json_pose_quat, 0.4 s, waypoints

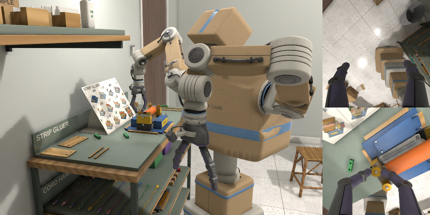R 31 -619 944, 0 0 -100, -100 -3 0, 21, tips 0 -19 145, 0 18 146. L 391 219 995, 0 0 -100, 0 -100 0, 126, tips 0 75 146, 0 -74 147. Base. Camera 876 728 1354, -58 -78 -24, -80 60 -1
{"right": {"position": [0.031, -0.619, 0.944], "rotation": [0.001, -0.718, 0.696, -0.001], "gripper": 0.021, "thumb": [0.000, -0.019, 0.145], "index": [0.000, 0.018, 0.146]}, "left": {"position": [0.391, 0.219, 0.995], "rotation": [0.000, -1.000, 0.000, 0.001], "gripper": 0.126, "thumb": [0.000, 0.075, 0.146], "index": [0.000, -0.074, 0.147]}, "base": [0.000, 0.000, 0.000]}

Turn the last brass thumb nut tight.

{"right": {"rotation": [0.001, -0.329, 0.944, -0.001], "gripper": 0.006, "thumb": [0.000, -0.005, 0.140], "index": [0.000, 0.000, 0.139]}}
